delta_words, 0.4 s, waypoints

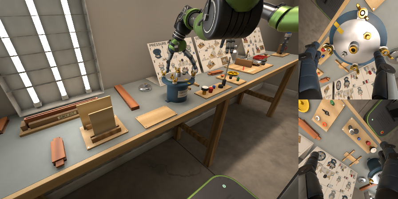R 447 186 903, 0 100 0, -15 0 -99, 126, tips 0 -80 142, 12 79 144, -12 79 144. L 157 246 749, 20 98 -6, -93 21 29, 126, tips 0 72 147, 12 -74 147, -12 -74 146. Base. Camera 428, -2 50 87, 100 4 0

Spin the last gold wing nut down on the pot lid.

R right 0 tipaway 0t500499500i500500500m500500500 L left 14 up 28 away 2 ccw 9 tipleft 1 close 20t500489499i500514500m500514500 B500500500
